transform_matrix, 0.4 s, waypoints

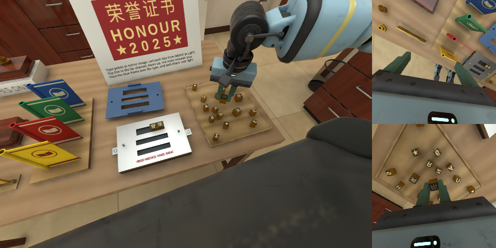R 463 -255 69, 1 0 -100, 57 82 1, 22. L 450 349 234, 0 0 -100, 20 -98 0, 110. Base. Head -20 58. Camera 201 -24 422, 50 -18 -85, -35 -94 0
right matrix: -0.823 0.568 0.008 0.463 0.568 0.823 0.002 -0.255 -0.005 0.006 -1.000 0.069; gripper: 0.022
left matrix: 0.980 0.201 0.002 0.450 0.201 -0.980 0.004 0.349 0.003 -0.004 -1.000 0.234; gripper: 0.110
base: 0.000 0.000 0.000
head: -0.353 1.015

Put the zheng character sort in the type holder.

right matrix: -0.466 0.885 0.008 0.460 0.885 0.466 0.001 -0.127 -0.003 0.008 -1.000 0.072; gripper: 0.017
left matrix: 0.980 0.201 0.002 0.450 0.201 -0.980 0.003 0.350 0.002 -0.003 -1.000 0.233
head: -0.352 1.014
